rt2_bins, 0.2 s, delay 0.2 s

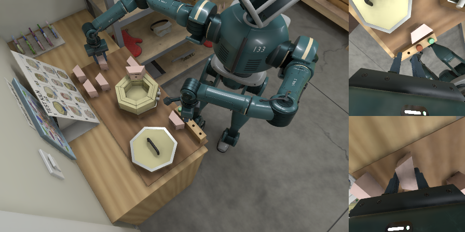R 255 -698 858, 0 0 -100, -81 58 0, 39. L 401 -88 992, 0 0 -100, -95 -33 0, 27. Base. Camera 831 69 1872, -41 -21 -89, -48 88 2

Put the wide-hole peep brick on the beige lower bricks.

0 129 152 156 128 128 135 187 128 128 128 128 128 128 193 128 128 128
